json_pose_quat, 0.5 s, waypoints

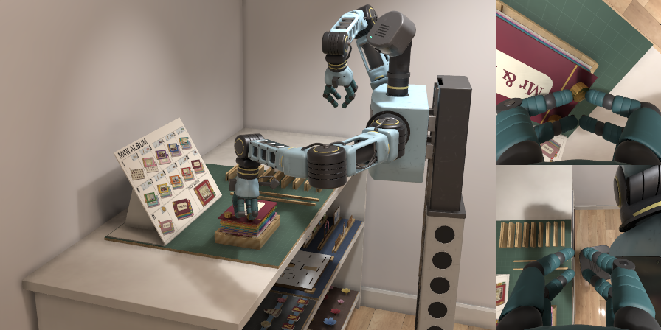R 223 -100 1178, -7 -47 -88, -99 15 0, 11, tips 19 -13 130, 19 14 131, -19 14 131, -19 -14 131. L 453 286 907, 8 3 -100, -38 93 0, 13, tips 19 15 108, 19 -13 107, -19 -8 105, -19 8 105. Base. Camera 57 2023 1669, 20 -93 -32, -98 -21 0
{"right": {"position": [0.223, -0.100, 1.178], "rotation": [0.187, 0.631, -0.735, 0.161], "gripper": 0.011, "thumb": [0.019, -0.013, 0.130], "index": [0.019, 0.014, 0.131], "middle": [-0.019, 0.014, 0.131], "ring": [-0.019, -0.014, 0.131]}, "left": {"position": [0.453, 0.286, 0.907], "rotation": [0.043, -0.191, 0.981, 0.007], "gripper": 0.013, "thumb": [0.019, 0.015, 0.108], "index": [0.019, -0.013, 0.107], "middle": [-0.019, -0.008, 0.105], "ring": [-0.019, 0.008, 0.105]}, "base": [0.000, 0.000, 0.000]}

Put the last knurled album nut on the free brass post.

{"right": {"position": [0.223, -0.101, 1.178], "rotation": [0.187, 0.632, -0.735, 0.161], "middle": [-0.019, 0.013, 0.131], "ring": [-0.019, -0.013, 0.131]}, "left": {"position": [0.454, 0.274, 0.905], "rotation": [0.045, 0.133, 0.990, -0.005], "gripper": 0.000, "thumb": [0.019, 0.012, 0.106], "index": [0.019, -0.012, 0.107], "middle": [-0.019, -0.011, 0.106], "ring": [-0.019, 0.011, 0.106]}, "base": [0.000, 0.000, -0.001]}
